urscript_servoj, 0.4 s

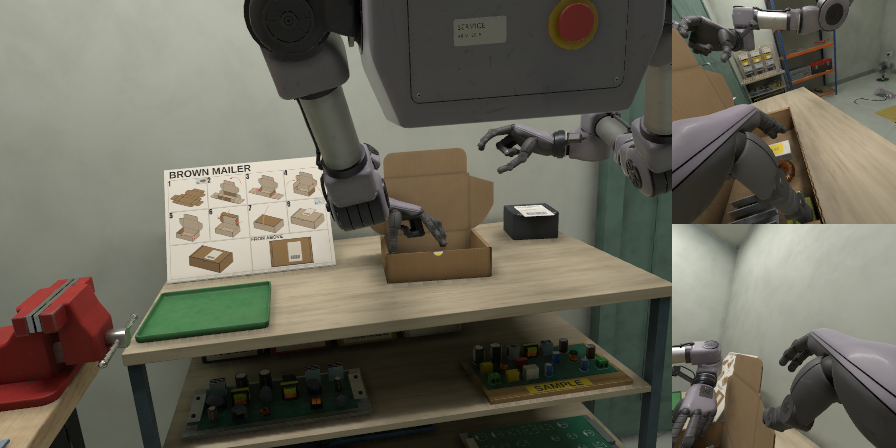R joints 30 23 75 106 -74 -44, 600 -189 1099, 3 86 -52, 59 40 70, 63, tips 16 7 124, 24 85 125, 5 86 125, -11 40 66, -27 38 59. L joints 28 -12 72 42 -104 -60, 479 17 920, -35 -22 -91, -15 97 -18, 96, tips 15 13 123, 26 -103 125, 5 -106 125, -11 -40 66, -27 -38 60. Torso joints 556. Base. Camera -587 179 1268, 97 2 -25, 0 -100 -8
servoj([0.5234, 0.3935, 1.3164, 1.8510, -1.2898, -0.7618]) # right
rq_move(88) # right
set_thumb([0.016, 0.007, 0.124]) # right
set_index([0.024, 0.085, 0.125]) # right
set_middle([0.005, 0.086, 0.125]) # right
set_ring([-0.011, 0.040, 0.066]) # right
set_little([-0.027, 0.038, 0.059]) # right
servoj([0.4938, -0.2088, 1.2513, 0.7372, -1.8212, -1.0422]) # left
rq_move(0) # left
set_thumb([0.015, 0.013, 0.123]) # left
set_index([0.026, -0.103, 0.125]) # left
set_middle([0.005, -0.106, 0.125]) # left
set_ring([-0.011, -0.040, 0.066]) # left
set_little([-0.027, -0.038, 0.060]) # left
set_torso([0.556])
set_base([0.000, 0.000, 0.0000])

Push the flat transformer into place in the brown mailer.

set_thumb([0.015, 0.007, 0.124]) # right
servoj([0.5059, -0.2175, 1.2046, 0.7129, -1.8165, -1.0535]) # left
set_thumb([0.015, 0.012, 0.124]) # left
set_index([0.026, -0.105, 0.125]) # left
